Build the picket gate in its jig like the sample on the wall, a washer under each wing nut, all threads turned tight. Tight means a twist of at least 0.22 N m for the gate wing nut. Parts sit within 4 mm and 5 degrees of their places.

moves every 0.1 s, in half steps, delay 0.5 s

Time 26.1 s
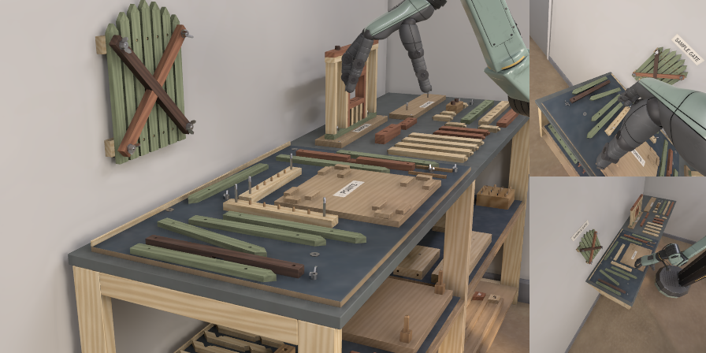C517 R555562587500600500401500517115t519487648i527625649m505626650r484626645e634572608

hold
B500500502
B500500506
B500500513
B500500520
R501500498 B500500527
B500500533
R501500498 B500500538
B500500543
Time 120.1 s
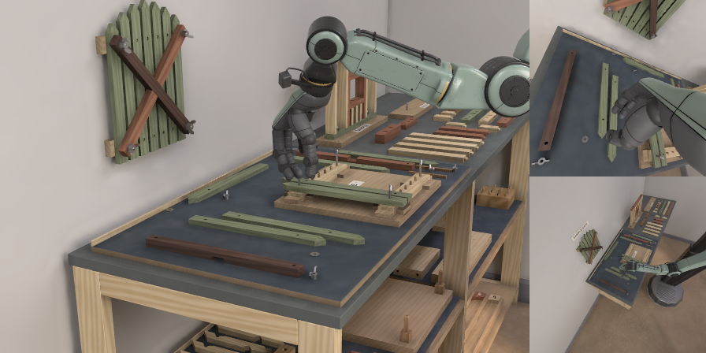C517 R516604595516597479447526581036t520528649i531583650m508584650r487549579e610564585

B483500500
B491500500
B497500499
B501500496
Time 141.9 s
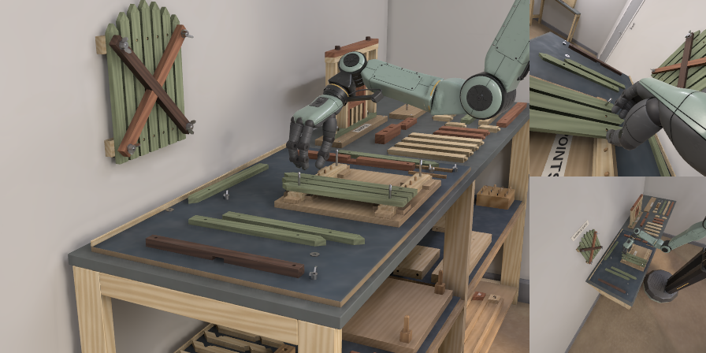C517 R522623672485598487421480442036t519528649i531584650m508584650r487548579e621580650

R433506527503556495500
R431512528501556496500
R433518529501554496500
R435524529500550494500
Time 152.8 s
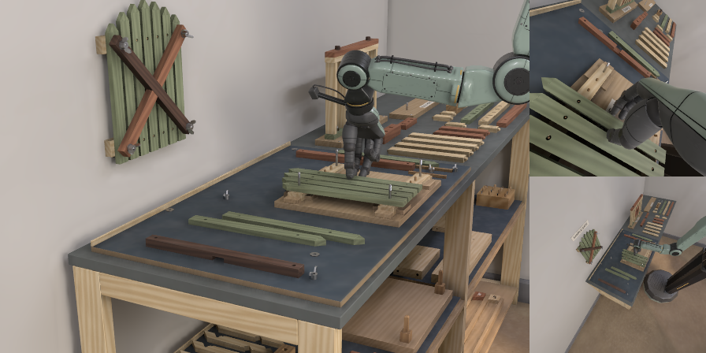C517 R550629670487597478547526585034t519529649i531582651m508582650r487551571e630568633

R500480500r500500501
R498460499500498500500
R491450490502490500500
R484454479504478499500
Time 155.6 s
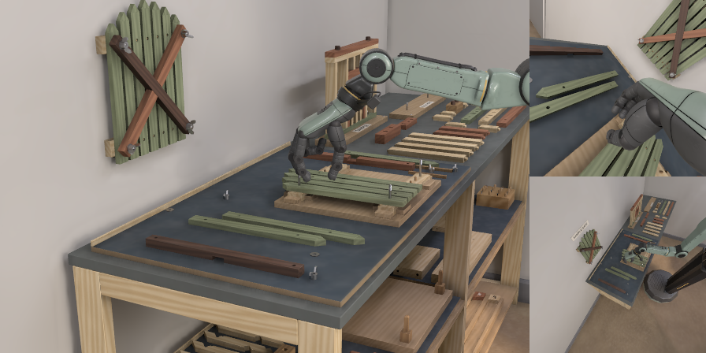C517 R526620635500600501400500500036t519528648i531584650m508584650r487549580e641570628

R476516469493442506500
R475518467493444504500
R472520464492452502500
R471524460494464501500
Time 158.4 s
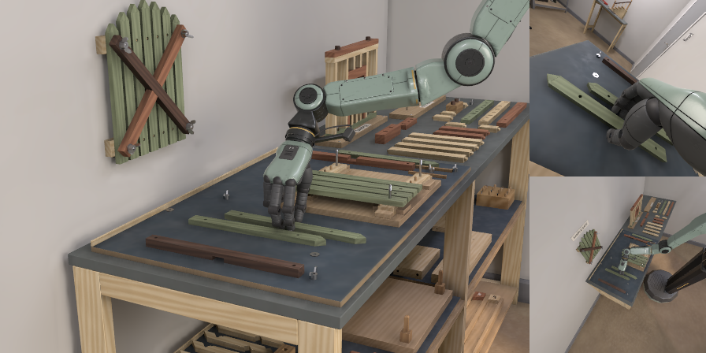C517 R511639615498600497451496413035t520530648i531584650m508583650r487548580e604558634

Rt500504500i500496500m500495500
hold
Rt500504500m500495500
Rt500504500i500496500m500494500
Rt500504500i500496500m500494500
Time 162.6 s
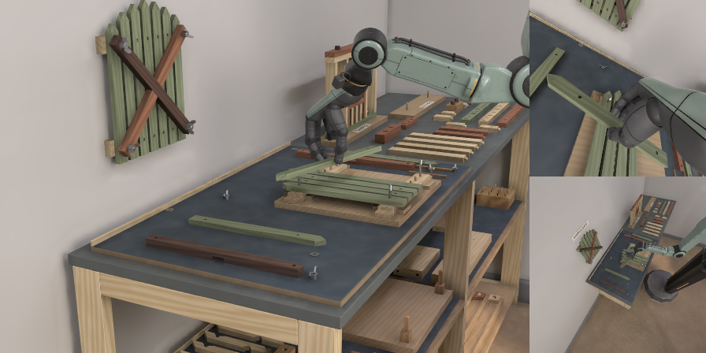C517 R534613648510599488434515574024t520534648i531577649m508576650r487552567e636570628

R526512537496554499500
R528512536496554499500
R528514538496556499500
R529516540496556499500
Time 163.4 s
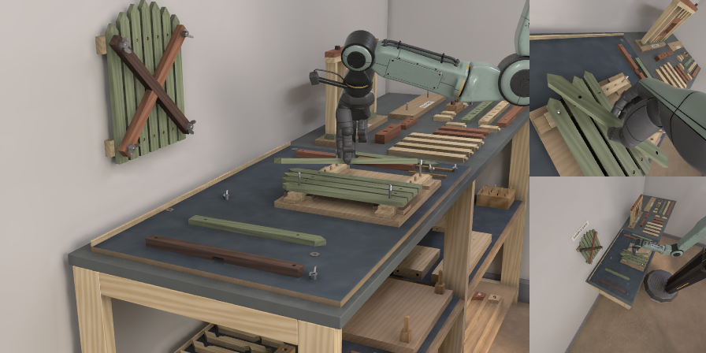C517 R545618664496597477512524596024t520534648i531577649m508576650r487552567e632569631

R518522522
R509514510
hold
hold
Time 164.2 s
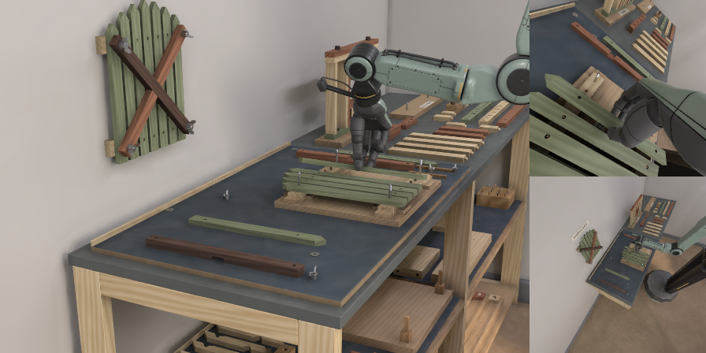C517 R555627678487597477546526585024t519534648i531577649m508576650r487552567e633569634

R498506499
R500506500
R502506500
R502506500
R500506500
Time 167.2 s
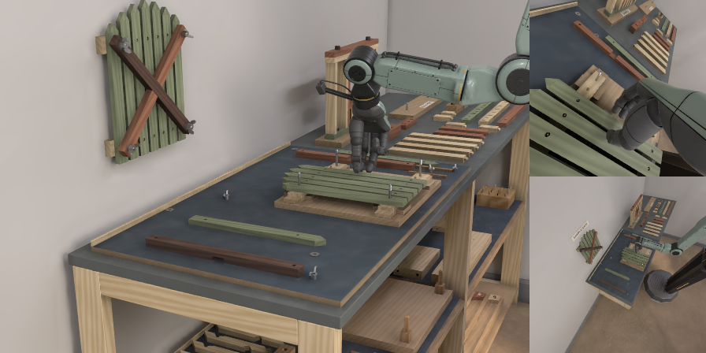C517 R555627678489597477545526586037t519528648i531584650m508585650r487548579e633569634

R462498456504444501500
R465500457502444501500
R467500459502442501500
R468500461504444501500
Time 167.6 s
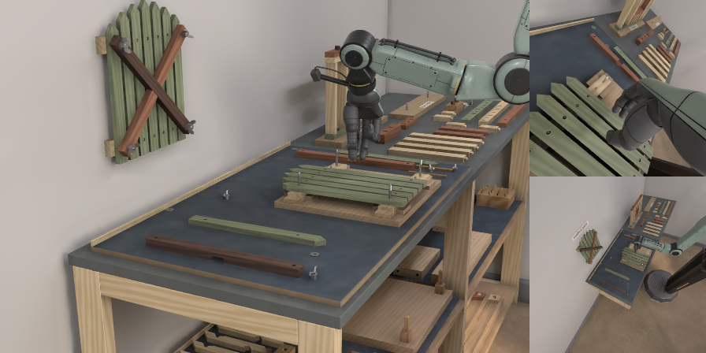C517 R550618671494597477530524593038t519528648i531585650m508585650r487549580e631568633

R468500461505444503500
R468500461503444503500
R468500463501444504500
R470500462501444504500
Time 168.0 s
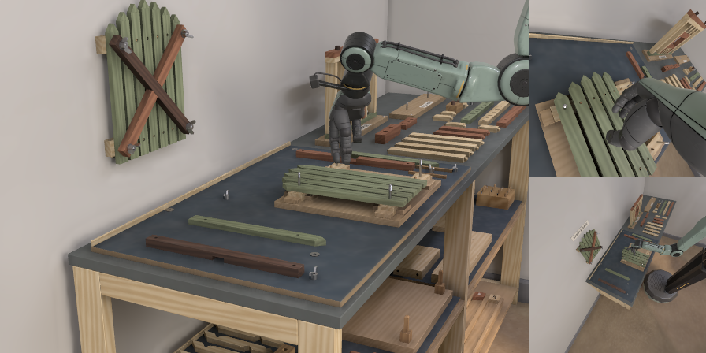C517 R543618663503598479493521598038t519528648i531585650m508585650r487549580e631569630

R472500464503444505500
R472502464501444506500
R470502464501444504500
R470502464501444504500
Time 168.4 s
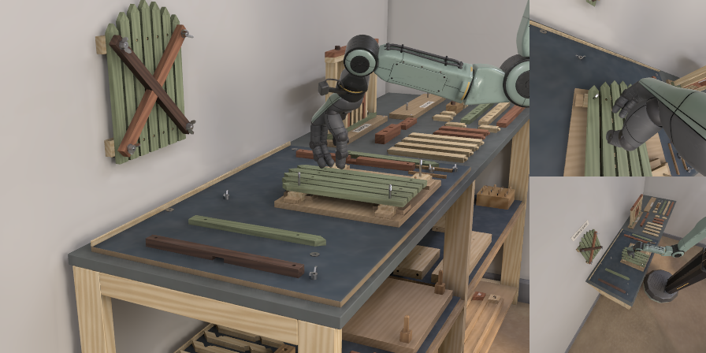C517 R535618653510599486448517584038t519528648i531585650m508585650r487549580e633569629

R472502464500444506500
R473504466498444507500
R473504466499444504500
R470506464499444504500
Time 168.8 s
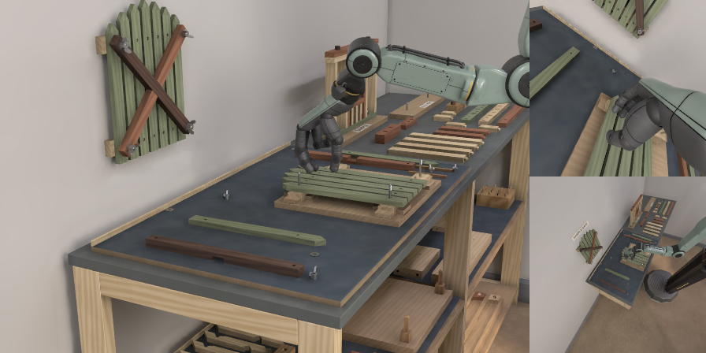C517 R528618645512599494417514554038t519528648i531585650m508585650r487549580e634569628

R470508464497444505500
R470508464495444505500
R470508464495444505500
R470510464497444505500
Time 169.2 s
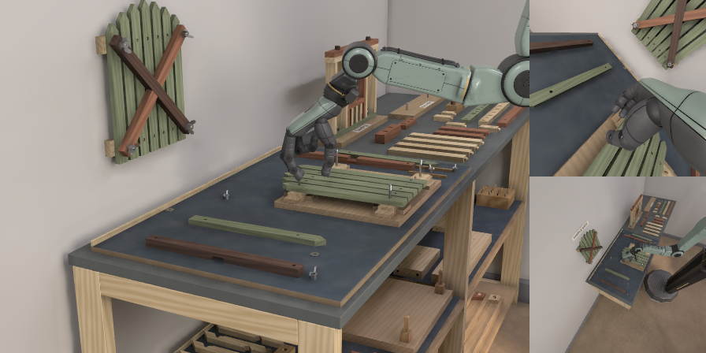C517 R522619638510599500402510514038t519528648i531585650m508585650r487549580e632569629

R470510464497444505500
R469512460495444503500
R468514461495446503500
R468516461495446503500
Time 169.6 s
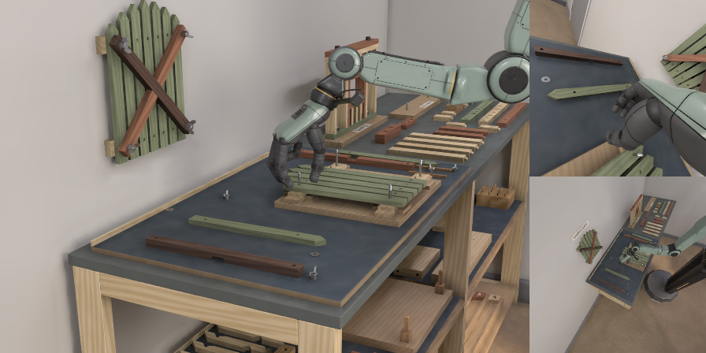C517 R515620630507600503405507471038t519528648i531585650m508585650r487549580e625567630

R468516461494448501500
R465518457496462501500
R461520452496476501500
R469522458498488500500
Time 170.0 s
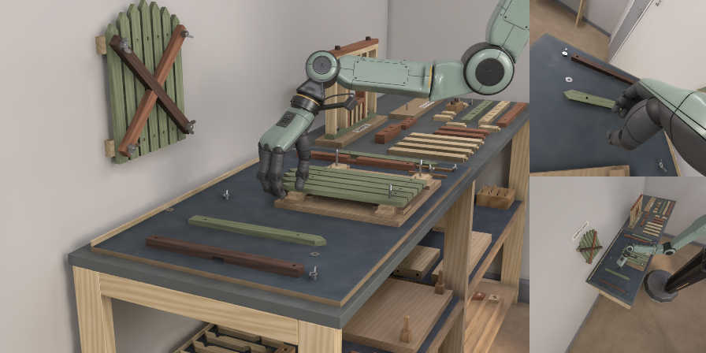C517 R508623621502600503425504433039t519528648i531585650m508585650r487549580e613563632

R477520473
R490514486
hold
R500500502
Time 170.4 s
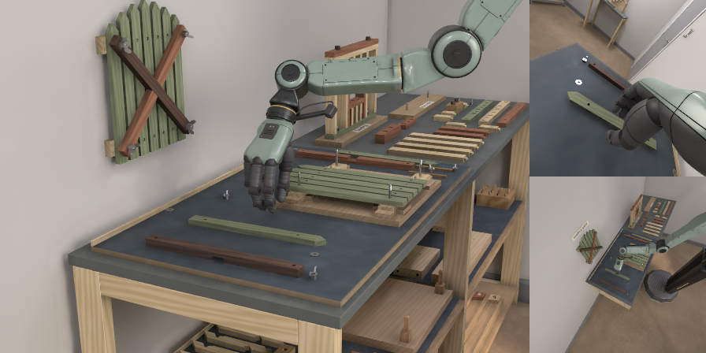C517 R500627612501600501451501413039t519528648i531585650m508585650r487549580e596554633

hold
hold
R498508500
R498520500
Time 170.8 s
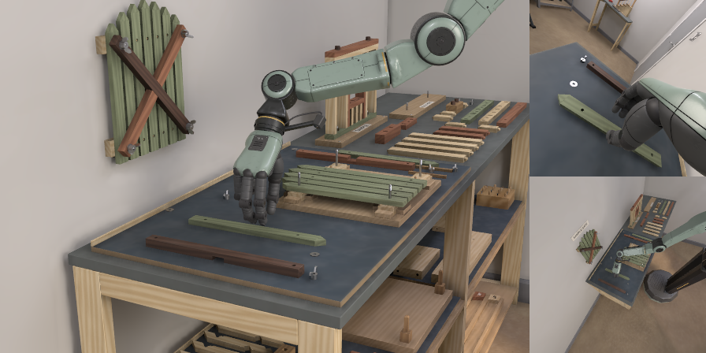C517 R496631606501600500454501411039t519528648i531585650m508585650r487549580e587547631

R499526502
R500528502
R500528500
R500522500
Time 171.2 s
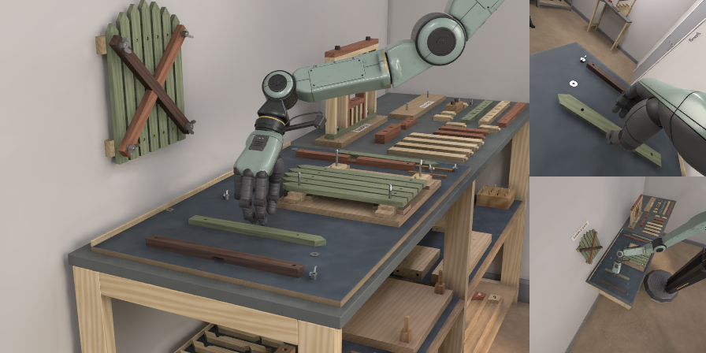C517 R496631606500600500454500411039t519528648i531585650m508585650r487549580e587547631

R500512500
hold
hold
Rm500499500
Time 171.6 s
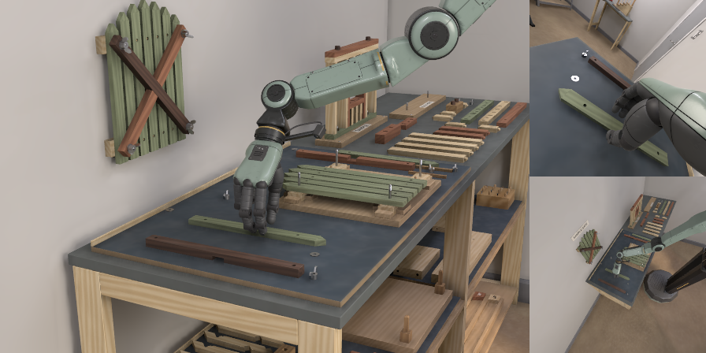C517 R496637607501600500454500411039t519528648i531585650m508585650r487549580e584544631

Rt500504500i500496500m500496500
Rm500495500
Ri500496500m500495500
Rt500504500i500496500m500495500
Ri500496500m500495500
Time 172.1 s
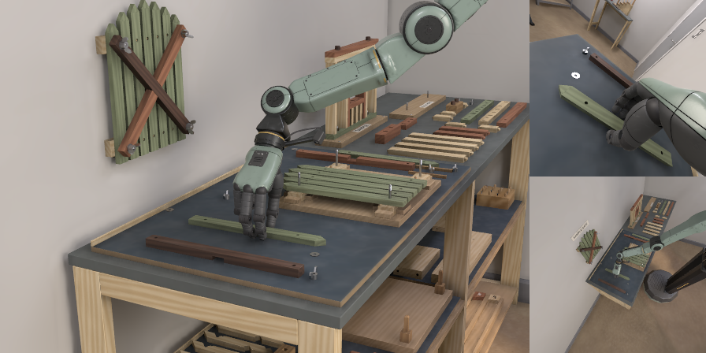C517 R496639607500600500454500411039t519527648i531585650m508585650r487549580e581541631

Rt500504500i500496500m500495500
Rt500499500i500496500m500500499
Ri500496500m500501500
Rt500501500i500501500m500499500
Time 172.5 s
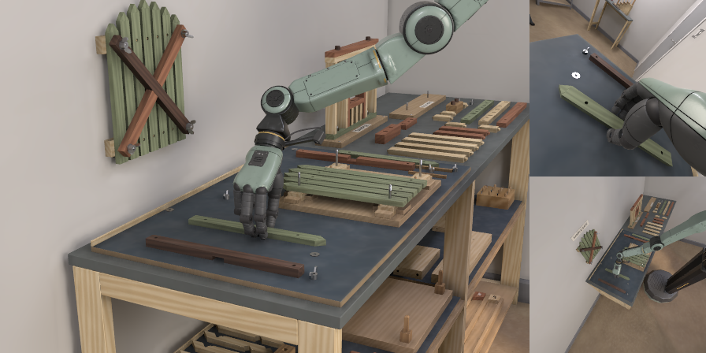C517 R496639607500600500454500411031t519530648i531581650m508580650r487549580e581541631

R500502500t501508498i499498499m500496499r500500499
Rt501516497i499495499m500492498r500500496
Rt502521495i499491498m499490497
Rm499491497r500500496
Rt501520495i499491497m499490496r500500497
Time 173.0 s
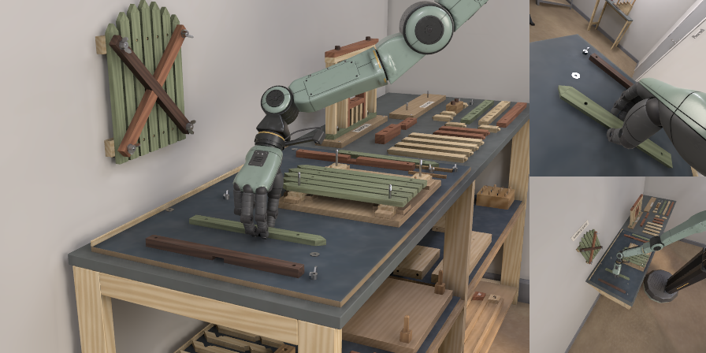C517 R496639607500600500454500411027t519531649i531577650m508578650r487549580e581541631

Rr500500497
Rr500500497
R502500500r500501497
R503488503
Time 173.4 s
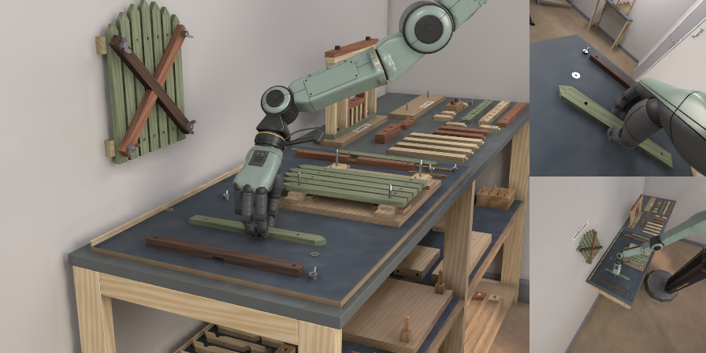C517 R496639607500600500454500411024t520533648i531576650m508576650r487549577e580541631

R506470509r500501497
R513458519500502502500
R522458530500504500500
R525458533500506500500r500501498
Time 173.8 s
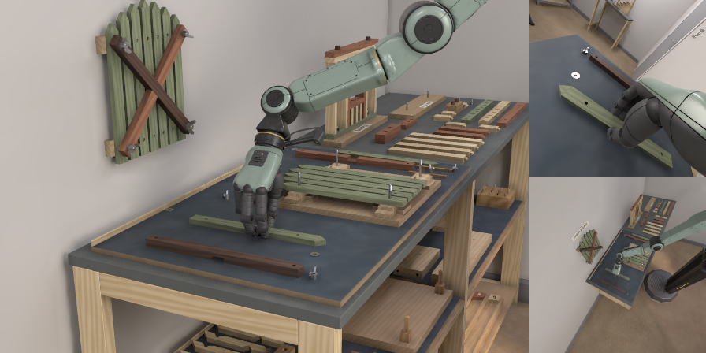C517 R496639607500600500454500411023t520533649i531576650m508576650r487549573e581541631

R523462533501518498500
R523468533501532498500
R525470533501542498500
R528468536503548497500
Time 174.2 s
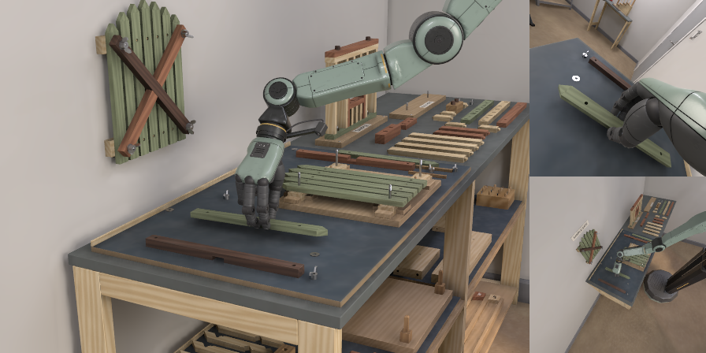C517 R497634609500600500454500411023t519533649i531576650m508576650r487550569e588548632

R529466540505554497500
R529466542505558497500
R529468540503558495500
R526470539503556495500
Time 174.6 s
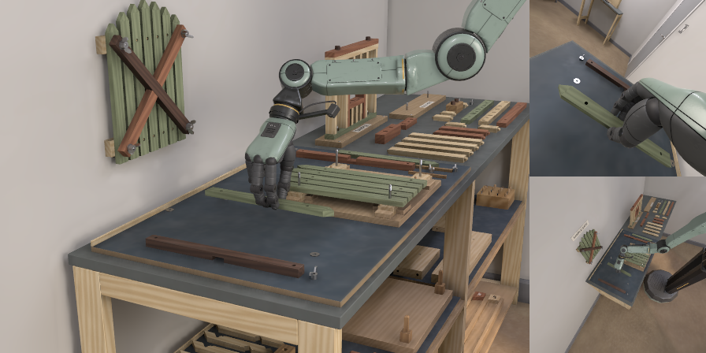C517 R503626616501600501442501419023t519533649i531576650m508576650r487551568e601557633

R526472539503556495500
R526474539503558495500
R526476539502558493500
R529478540500558494500
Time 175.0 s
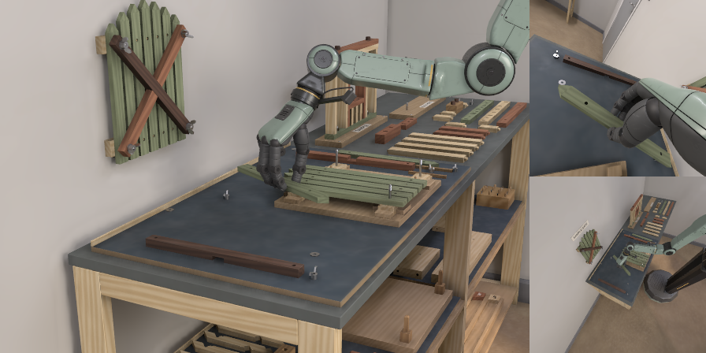C517 R509618625503600502415504448023t519533649i531576650m508576650r487551568e616564632

R527482541500558494500
R527486543500556494500
R529490542500556494500
R531496542500556494500
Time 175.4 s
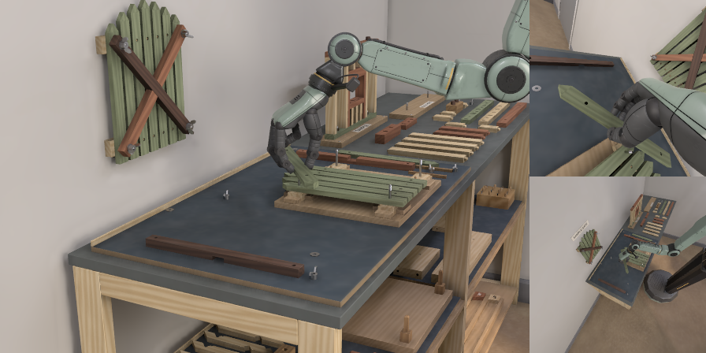C517 R515612633507600501401507490023t519533649i531576650m508576650r487551568e625567630

R529498542500558494500
R530504544499558494500
R530508544497556495500
R532512544497556495500
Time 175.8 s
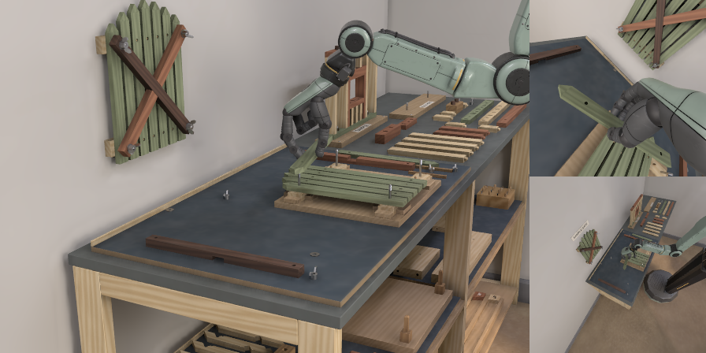C517 R522607642511599496406511533023t519533649i531576650m508576650r487551568e629568630

R530514544497558495500
R532516544497558497500
R532518544497556497500
R534522545497556497500
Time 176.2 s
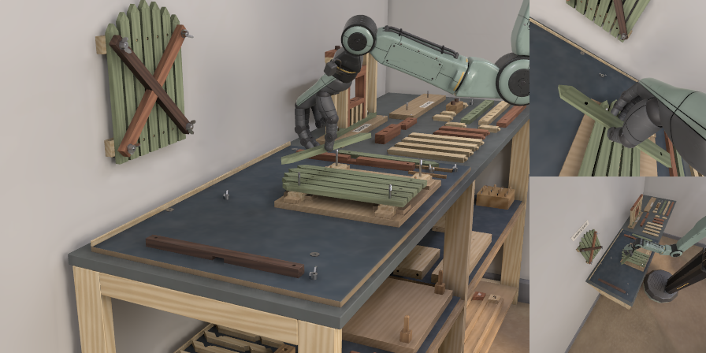C517 R529607651511599489430515570023t519533649i531576650m508576650r487551568e630568630

R532522546497556497500
R534522547495558497500
R537524549496558499500
R539526548496556501500
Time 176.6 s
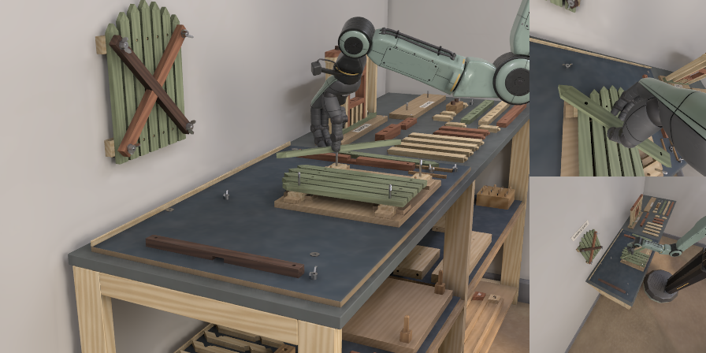C517 R536610661506598482467519592023t519533649i531576650m508576650r487551568e629568631

R539526550496552501500
R540530554498538499500
R540534552500520498500
R530532538
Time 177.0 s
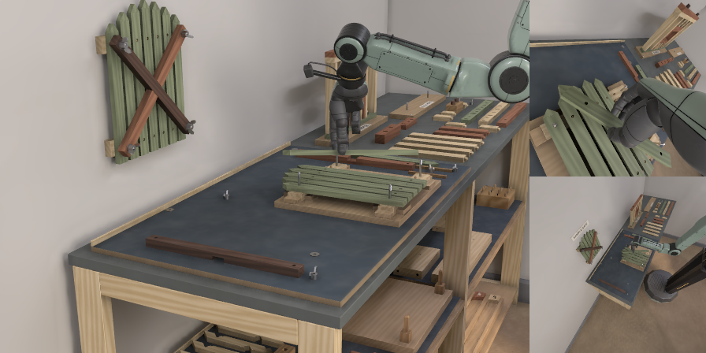C517 R543615671499597477509523597023t519533649i531576650m508576650r487551568e627568633

R518526522
R507514511
hold
R500500500
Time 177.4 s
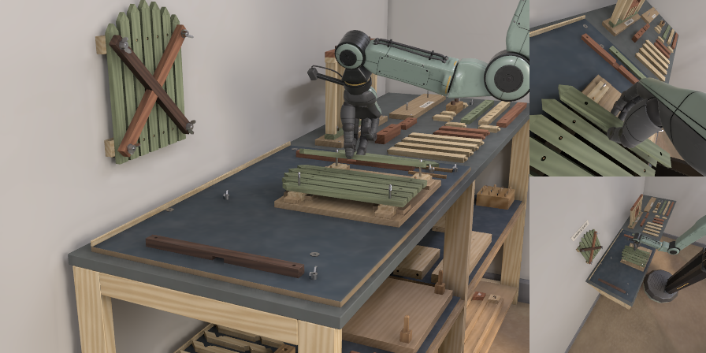C517 R551621682489596476544526586023t519533649i531576650m508576650r487551568e627567636

hold
hold
R500502500
R498506499
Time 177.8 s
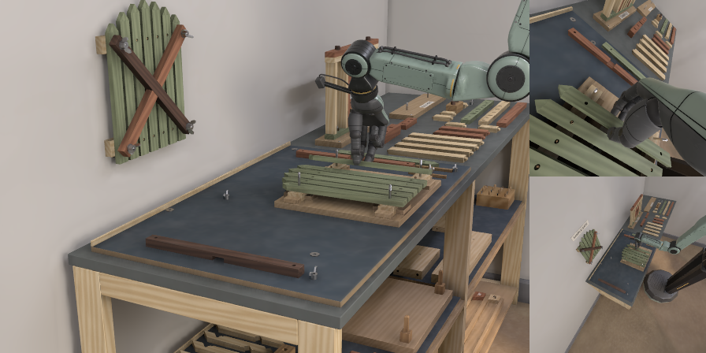C517 R556626688489596476546526585023t519533649i531576650m508576650r487551568e630568637

R498508499
R500506500
R500506500
R502506500
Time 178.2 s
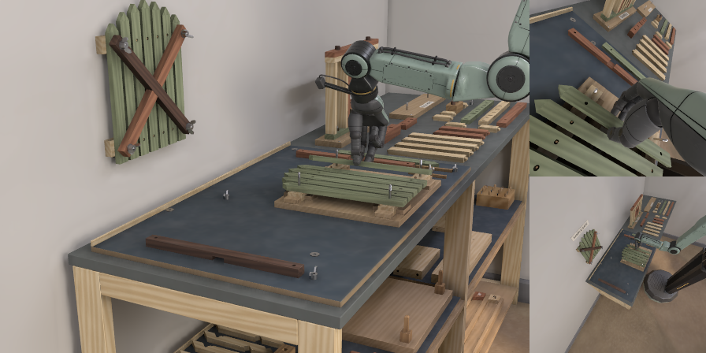C517 R556627688489597477546526585023t519533649i531576650m508576650r487551568e630568637

R500506500
R500506500
hold
hold
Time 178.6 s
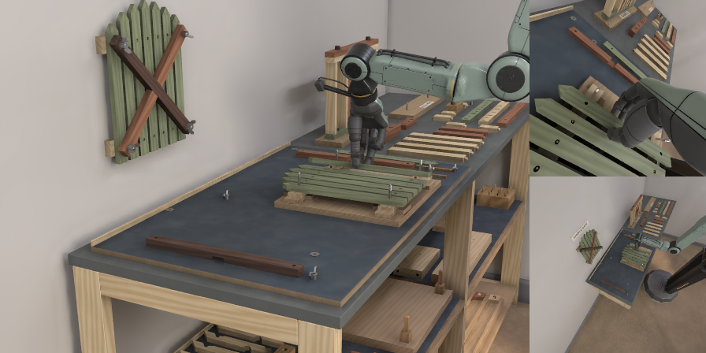C517 R555628688489597477546526585023t519533649i531576650m508576650r487551568e630568637

hold
R500500500t501510498i499496499m500495498
Rt499500500i500499500m500499500
Rt500499500i500501500m500501500
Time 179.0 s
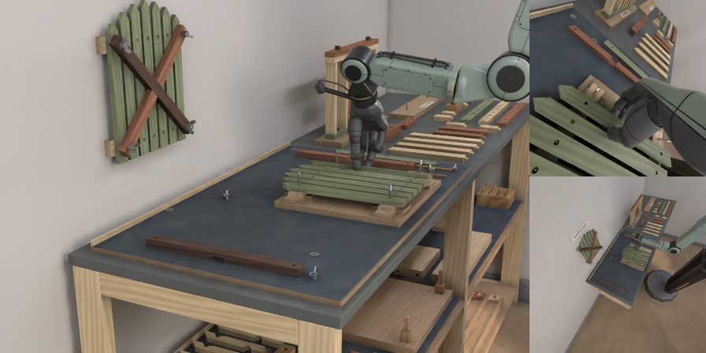C517 R556630688489597477546526585023t519533649i531576650m508576650r487551568e630568637

hold
Rt500500499i500501500m500501500
Rt500499500i500501500m500501500
Rt500496500i500505500m500506500r500499502
Rt500497500i500506500m500506500r500499506
Rr500499506
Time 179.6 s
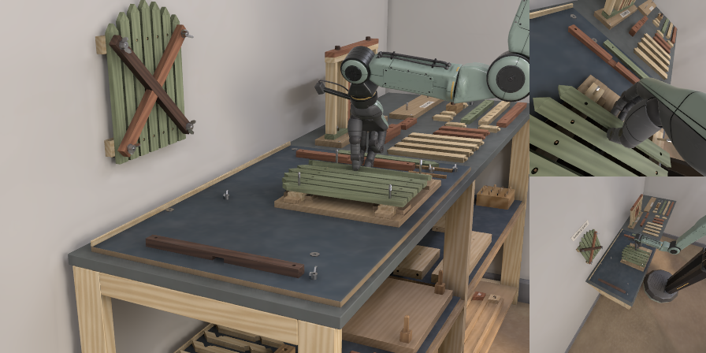C517 R556630688489597477546526585026t519532649i531576650m508577650r487551568e630568637

Rr500499507
Rr500499506
Rr500499505
hold
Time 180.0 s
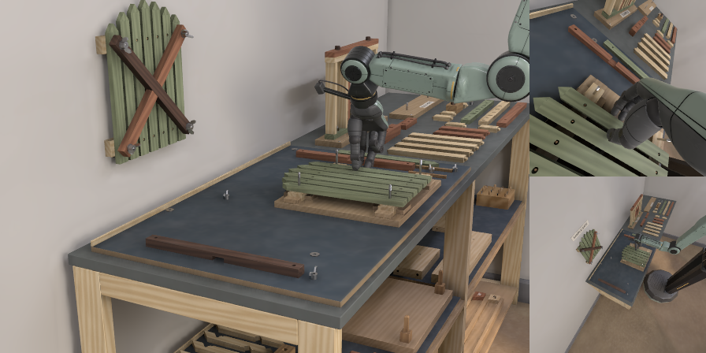C517 R555630688489597477546526585029t519530649i531579650m508579650r487551568e630568637

Rr500500502
hold
R503492503i500501500m500501499
R506476509
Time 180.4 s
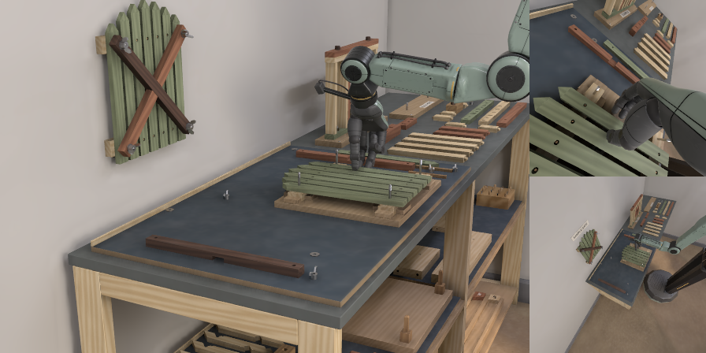C517 R555630688489597477546526585036t519528648i531583650m508584650r487549575e630568637

R515470525m500501500
R528478547502500500500
R540492570507502496500
R550502586513502493500
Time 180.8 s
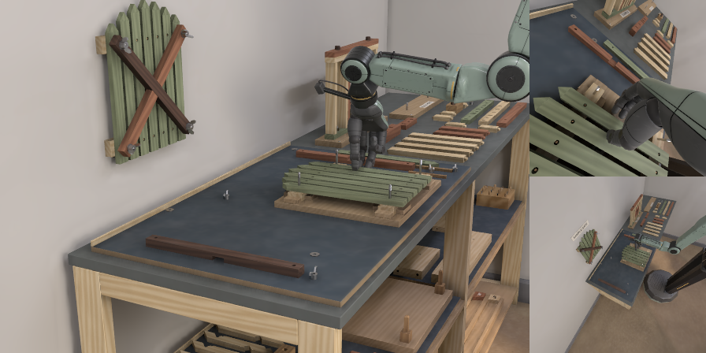C517 R556629688489597477546526585036t519528648i531583650m508584650r487548580e630568637

R557508595516502492500
R560510598520504491500
R560512598520504491500
R557510595518502491500
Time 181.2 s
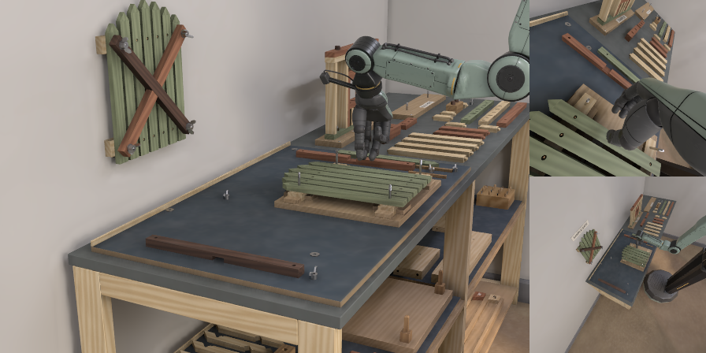C517 R559625694489597477546525585037t519528648i531584650m508585650r487549580e631568638

R550510586516502492500
R541510572513502495500
R530512554
R521516536
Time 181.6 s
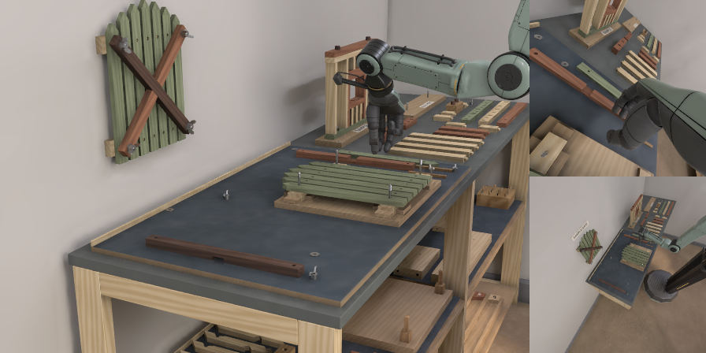C517 R573626717495599490549511586037t519528648i531584650m508585650r487549580e632568642

R511514520
R504508507
hold
hold
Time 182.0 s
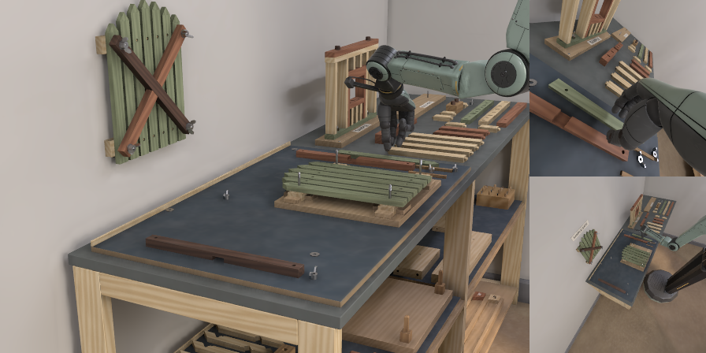C517 R583628735499600499551501586037t519528648i531584650m508585650r487549580e633567646

hold
R500510498
R500522498
R500528500
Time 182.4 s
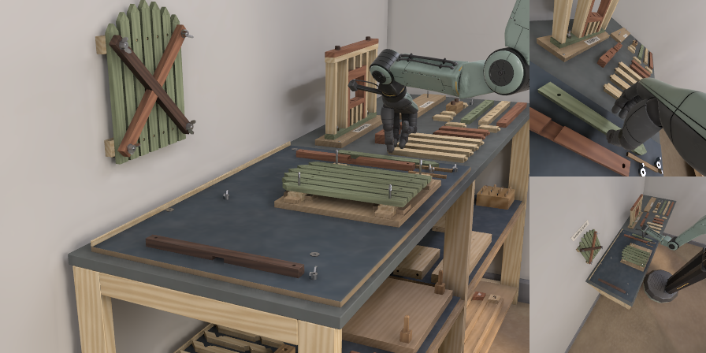C517 R586631739500600500551501586037t519528648i531584650m508585650r487549580e633567648

R498528500
R500526500
R500520500
R500510500
R500504500
